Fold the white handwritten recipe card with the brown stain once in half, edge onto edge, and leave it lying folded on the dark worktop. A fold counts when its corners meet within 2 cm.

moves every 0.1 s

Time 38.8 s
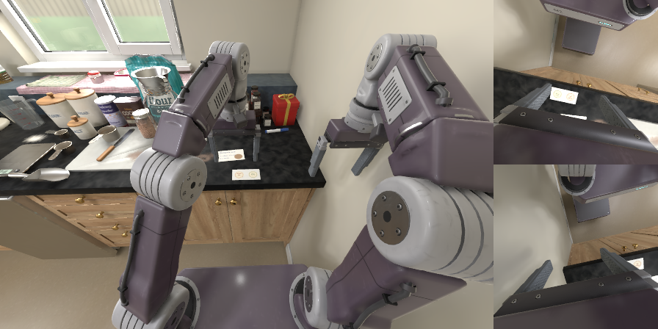C545 R561584327500600500400500497110e548539269 L492589346500600500400500497110e470551295

R499499499 L499499499
L499500499
R499497499 Le499496498
R500494499e500494500 Le498491496
R500491499e500491500 Le497487494
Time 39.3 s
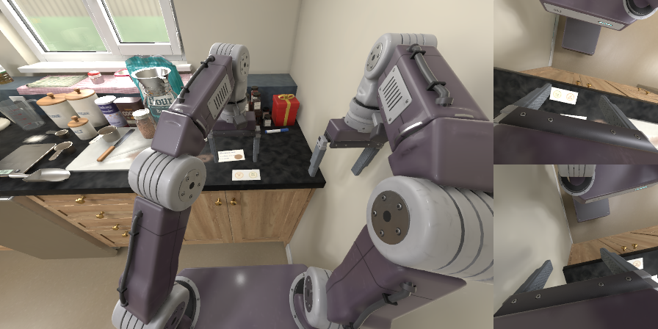C545 R561584327500600500400500497110e548539269 L492591346500600500400500497110e469551294

R499489499e500489500 Le497484493
R499487499e500487500 L500500499e497482493
R499485499e500485500 Le497480492
R500483499e500483500 Le497478493
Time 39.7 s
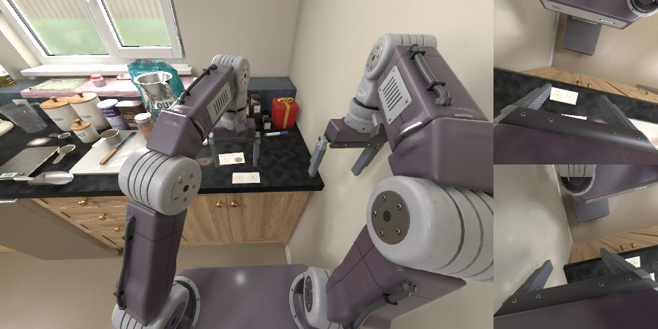C545 R561584327500600500400500497110e548539269 L492596346500600500400500497110e468549292

R500481499e500481500 Le497477493
R499479499e500480500 Le497476494
R499478499e500479500 Le497476495
R499477500e500479500 Le498476495
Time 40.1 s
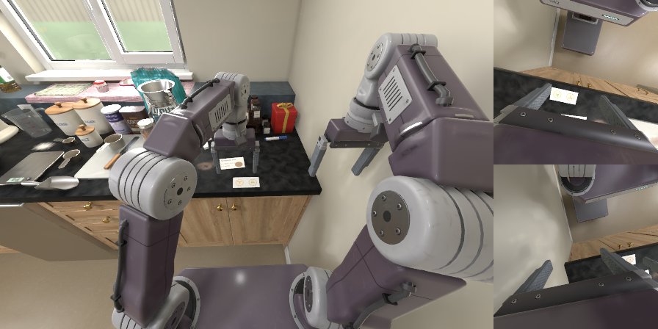C545 R560584327500600500400500497110e548539269 L492604346500600500400500497110e467548289

R500477500e500479500 Le498476496
R499477499e500478500 Le499477497
R499477499e500478500 Le499477498
R499477499e500478500 Le499478499
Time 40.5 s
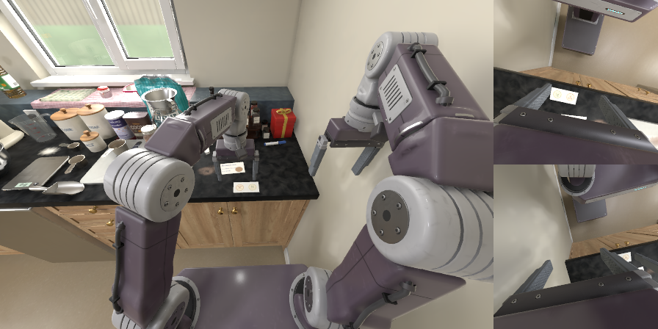C545 R560584327500600500400500497110e548540270 L492614346500600500400500497110e467547288

R500478499e500479500 Le500478500
R500479499e500479499 Le500479500
R499481499e500479499 Le500479501
R499483499e500481499 Le500482501
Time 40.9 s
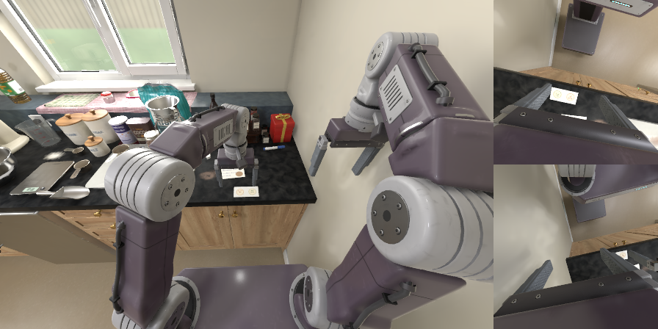C545 R561584327500600500400500497110e548539269 L492622346500600500400500497110e467547289

R499484499e500484500 Le500485501
R500486499e500487500 L499498499e500488501
R500489499e500489500 L499498499e500490501
R499492499e500492500 Le500492501
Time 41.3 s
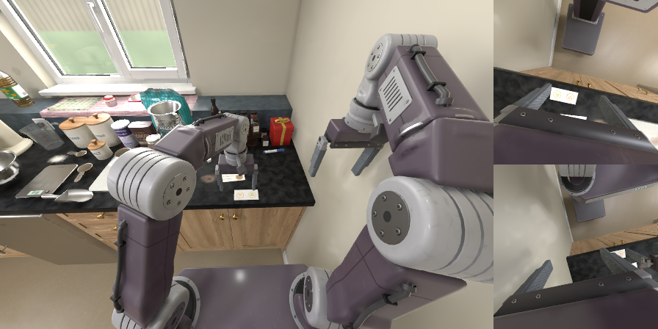C545 R561584327500600500400500497110e548539269 L492628346500600500400500497110e467548289

R499494499e500495500
R499496499e500497500
hold
hold
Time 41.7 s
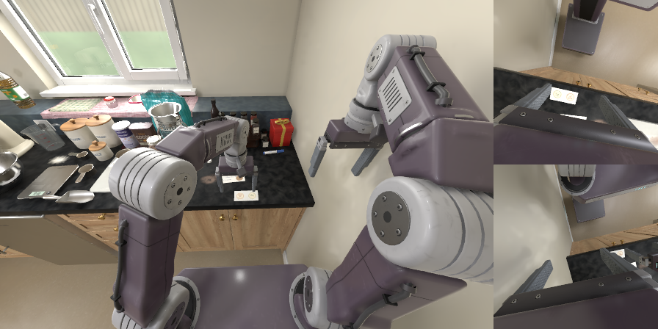C545 R561585327500600500400500497110e548539269 L492630346500600500400500497110e467548290

hold
L498500505501500500500
L497502512502499500500
L494506524503499500500
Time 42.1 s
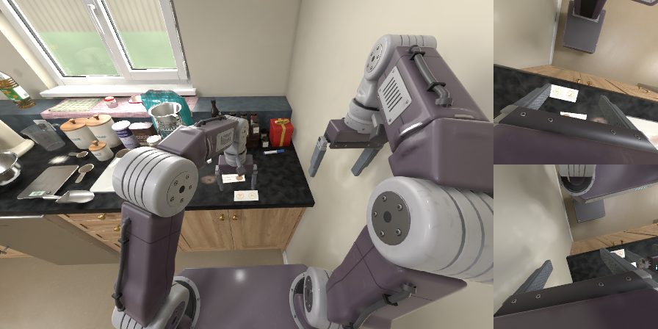C545 R561584327500600500400500497110e548539269 L492630350500600502400500496110e467548291

L492509534504499500500
L491512542505498500500
L490514546506498501500
L489516547507498501500
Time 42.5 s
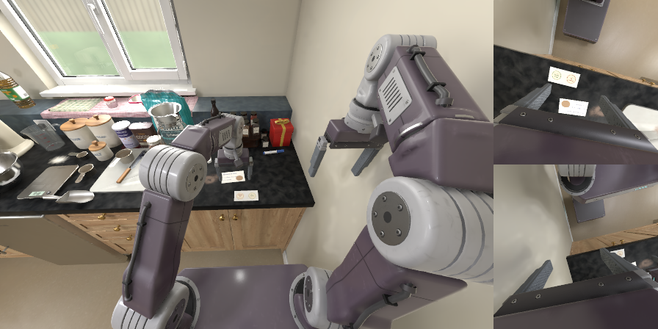C545 R561585327500600500400500497110e548539269 L488636368499600508400499494110e468555301

L489517547507498500500
L489518547507498500500
L490519546507498501500
L490522544507498501500
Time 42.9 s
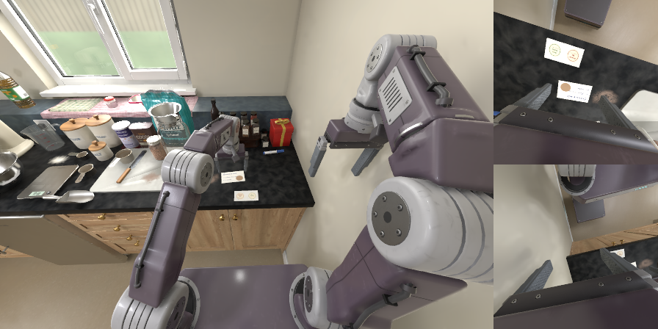C545 R561585327500600500400500497110e548539269 L484644387498599516400499491110e468568313

L491525542507498500500
L492527538507498500500
L493529532507498500500
L495528523506498500500
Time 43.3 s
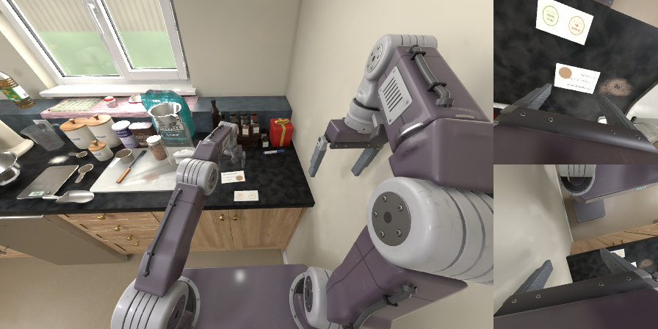C545 R561585327500600500400500497110e548539269 L481655400497597523401500488110e468583323

L497524514505499500500
L499516507503499501500
L499509502
L500504500501500500500
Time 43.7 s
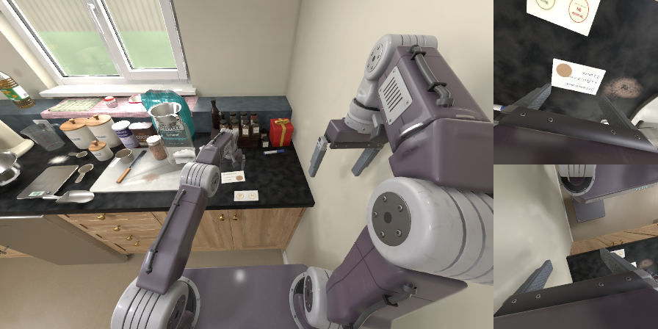C545 R561584327500600500400500497110e548539269 L480663404496596526401500487110e468589325

hold
L499500499
hold
hold
L500499499
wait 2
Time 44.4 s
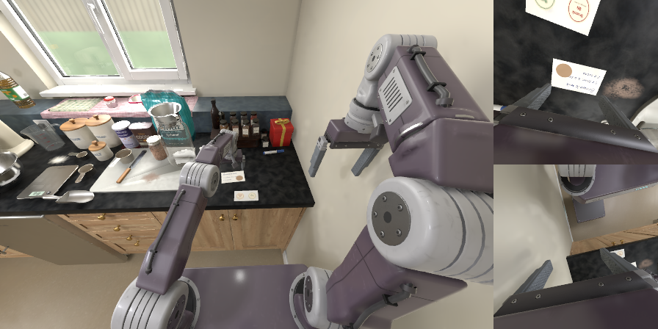C545 R561584327500600500400500497110e548539269 L480663404496596527401500487110e468588325

hold
hold
L499498498
hold
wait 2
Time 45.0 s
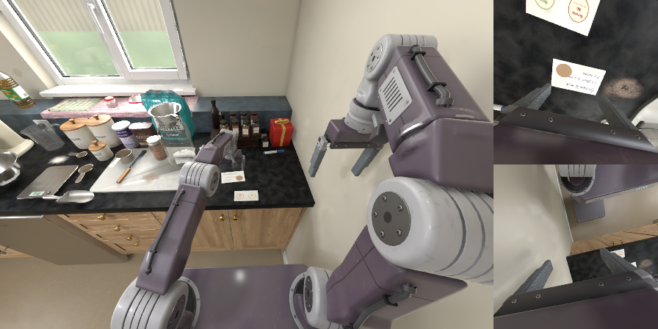C545 R561584327500600500400500497110e548539269 L480663404496596527401500487110e468587324

L501508498
L503516497501499500500
L503518497
L502515498
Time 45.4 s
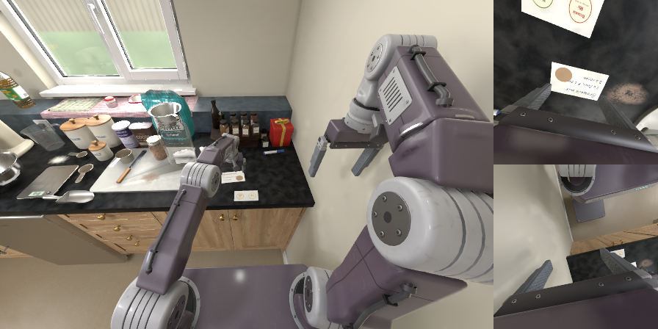C545 R561584327500600500400500497110e548539269 L481668404496596528401500486110e469588324

L500512499
L500508499
L499504499
L499502499
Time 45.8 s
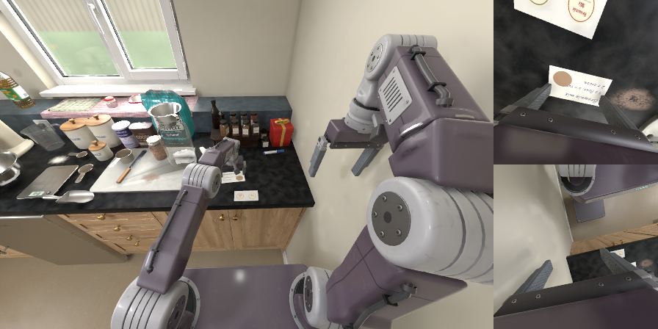C545 R561584327500600500400500497110e548539269 L481672404496596528401500486110e469590325

L499502499
L499503499500500500494
hold
R499499500 L499503499500500500490
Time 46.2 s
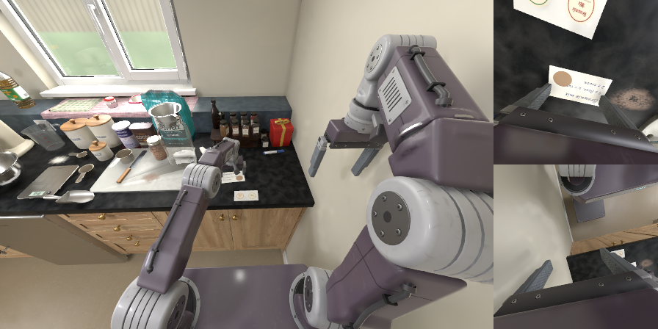C545 R561585327500600500400500497110e548539269 L481672404496596528401500486110e469590325

L499503499500500500490
L500503499500500500492
hold
L499503499500500500495
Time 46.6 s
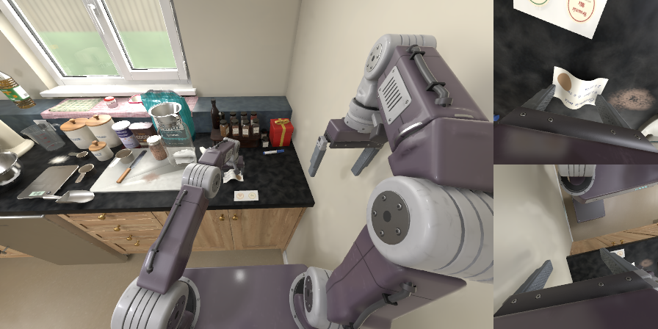C545 R561584327500600500400500497110e548540269 L481672404496596529401500486092e469590325

hold
hold
L499503499500500500500
hold
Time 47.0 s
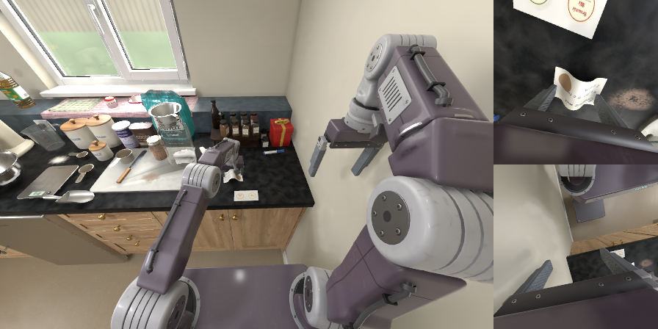C545 R561584327500600500400500497110e548539269 L481672404496596529401500486087e469589325

hold
L499499499500500500492
L499496499500500500490
L500495500500500500490
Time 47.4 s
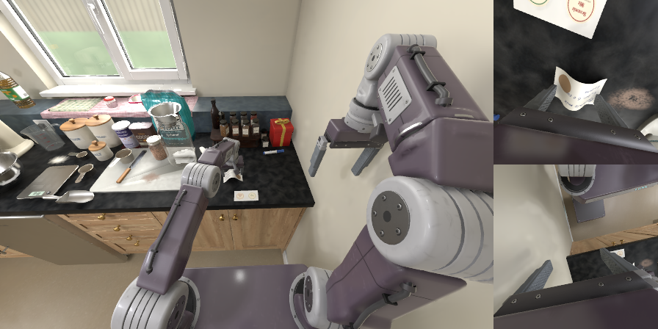C545 R561584327500600500400500497110e548539269 L481672404496596529401500486087e469589324

L500495499
L500496498
L499496499
L499497499500500500490
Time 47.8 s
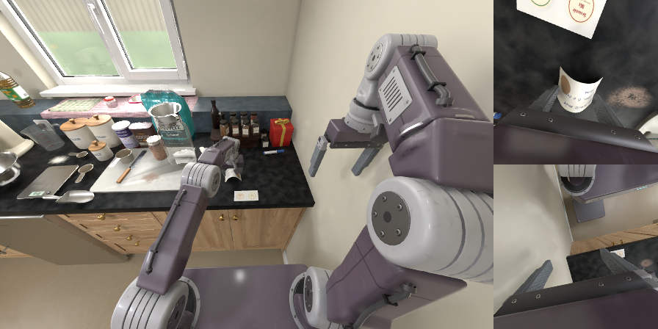C545 R561584327500600500400500497110e548539269 L481670404496596529401500486067e469588324

L499499499500500500490
L500499499500500500490
L500499499500500500490
L500499499499500500490
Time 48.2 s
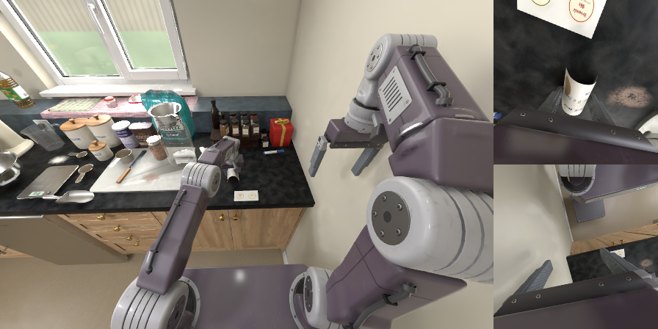C545 R561584327500600500400500497110e548539269 L481670404496596528401500486047e469588324

L499499499499500500490
L499499499500500500490
L499500498500500500490
L500499498500500500490
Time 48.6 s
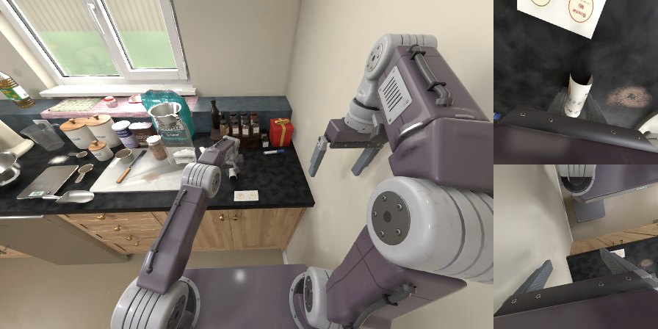C545 R561584327500600500400500497110e548539269 L481670404496596528401500486027e469589325

L500499499500500500490
L500499499500500500490
L499499499500500500490
L499499499500500500491
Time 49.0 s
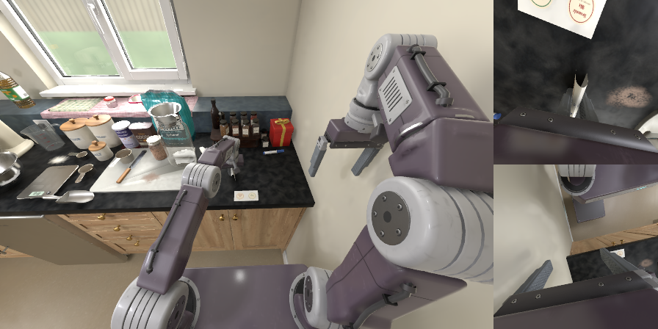C545 R561584327500600500400500497110e548539269 L481670404496596528401500486006e469589325

L499499499500500500491
L500500499500500500495
hold
hold
hold
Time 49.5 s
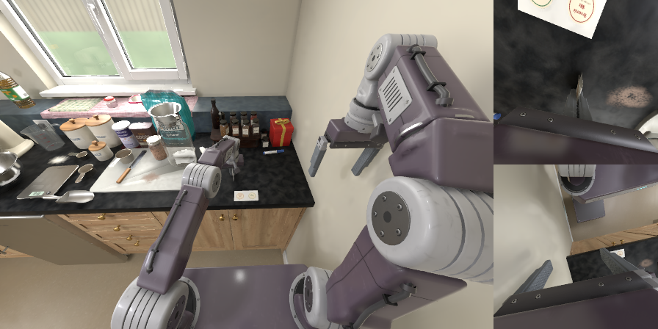C545 R561584327500600500400500497110e548539269 L481670404496596528401500486002e469590325

L501498497500500496500
L502497495501500493500
L504495492502500488500
L505494489502500484500
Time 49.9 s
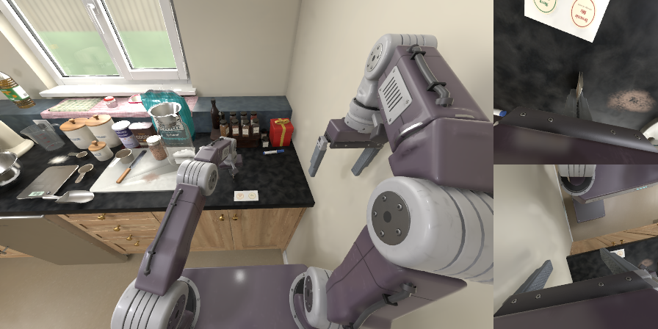C545 R561584327500600500400500497110e548539269 L482670402504596529401509486002e467584323

L506494488502500482500
L507496488502500482500
L507499489502500482500
L506500489502500482500
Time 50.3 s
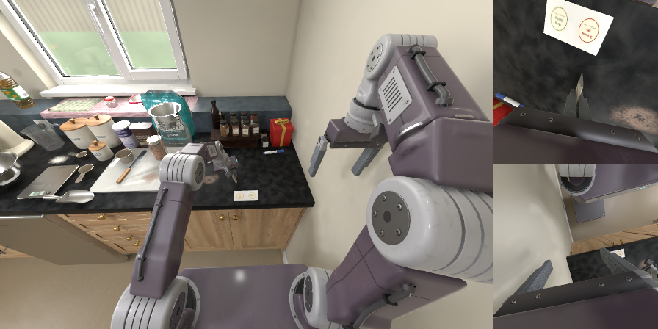C545 R561584327500600500400500497110e548539269 L485669398528591532407534486002e460576321

L506502489503500482500
L506503489503500483510
L505502492502500487500
L505500495501501491522
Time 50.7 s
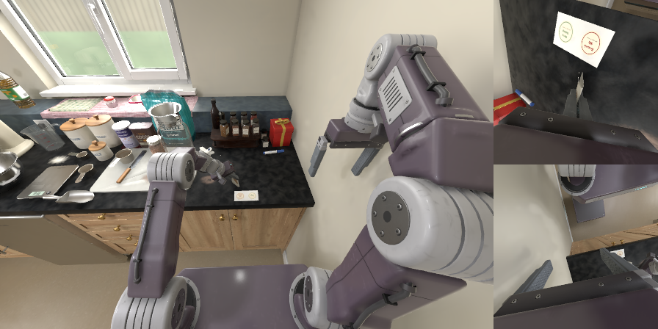C545 R561584327500600500400500497110e549539269 L488670394547581535417554487007e454575320

L505497498
L504495498500500498510
L499494499
L491495498500500500506
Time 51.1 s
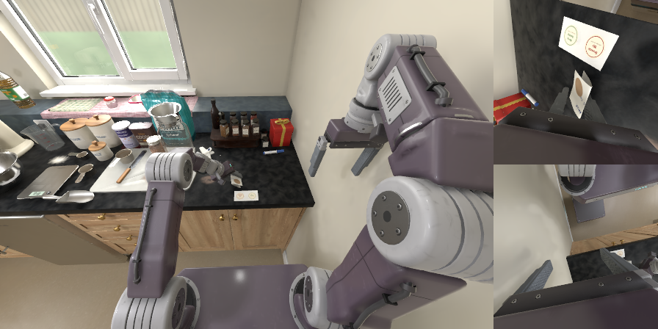C545 R561584327500600500400500497110e548539269 L488668393551579535419558488034e453574320

L484496498
L481497497
L480498496500500502500
L481498496499501504492
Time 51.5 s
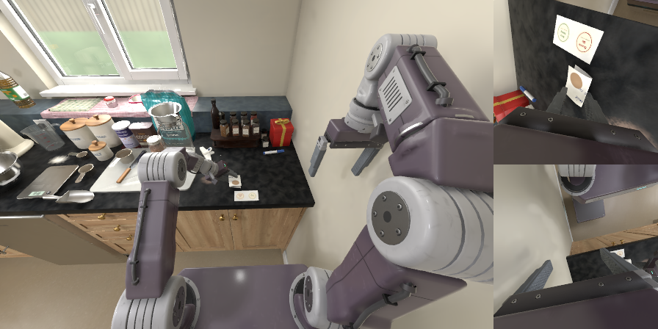C545 R561584327500600500400500497110e549539269 L482667393551579535419557488040e450573319

L483499496496501508500
L486499497493502512480
L490497499492502515500
L493496501492502517489
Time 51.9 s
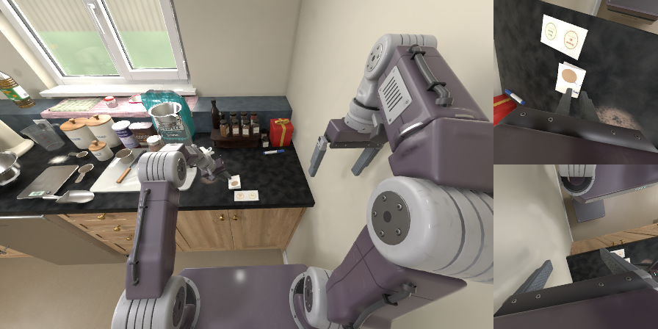C545 R561584327500600500400500497110e549539269 L475667392538588527411543486020e451573319

L497496502492502518500
L499497503492502518492
L500499504492502518500
L500501505492502517500
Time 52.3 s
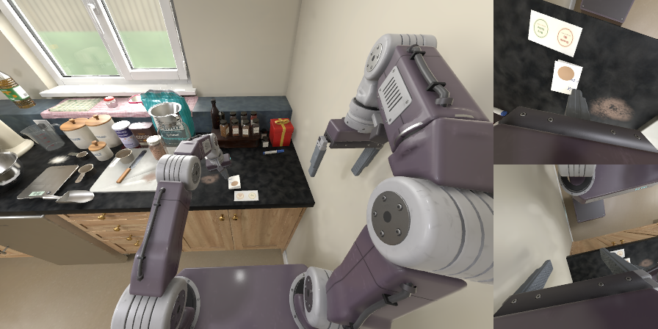C545 R561584327500600500400500497110e548539269 L475666393515598515403517486000e459580323

L500502504493501514500
L501501502495501510500
L501500500498501506500
hold
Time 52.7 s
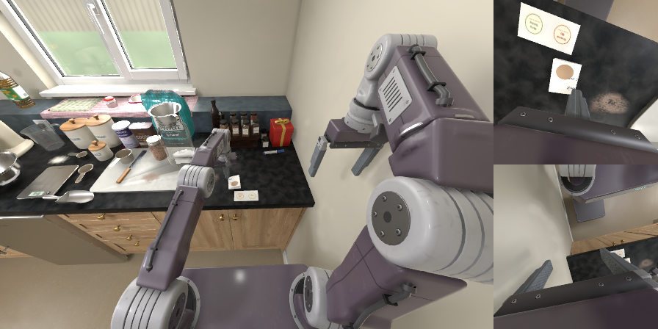C545 R561584327500600500400500497110e548539269 L475667394500600507401501487000e465594327

hold
L499499499
hold
hold
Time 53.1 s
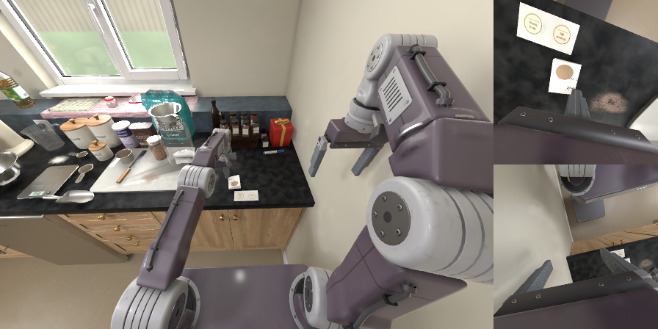C545 R561584327500600500400500497110e548539269 L475667395499600507401500487000e465594327

hold
L501505500
L502510500
L501512500
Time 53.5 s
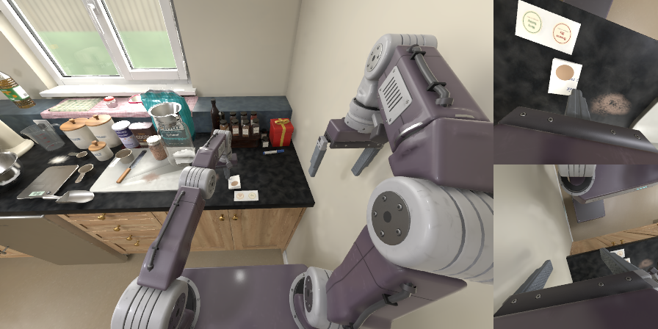C545 R561584327500600500400500497110e548539269 L475669395499600507401500487000e465596327

L500510500500501500500
L500508499
L500506499500500500500
L500503499
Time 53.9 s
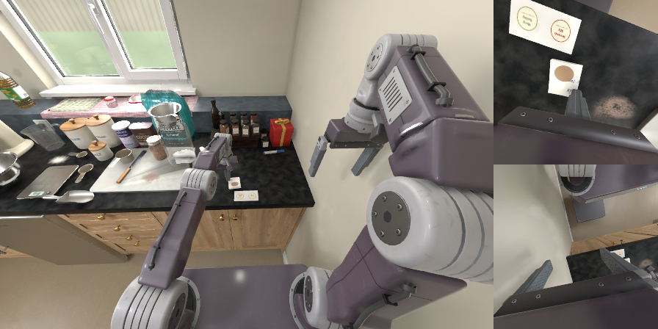C545 R561584327500600500400500497110e548539269 L476673395499600507401500487000e465598328

L499501499
L499496499
L500490498
L501488493
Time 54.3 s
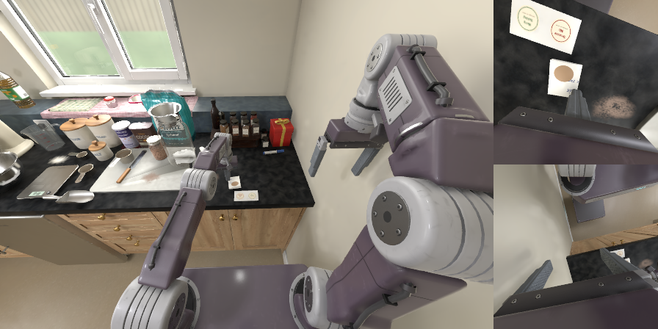C545 R561584327500600500400500497110e548539269 L476671395499600507401500487000e465597328

L501489485
L502493477
L503498473
L502504477
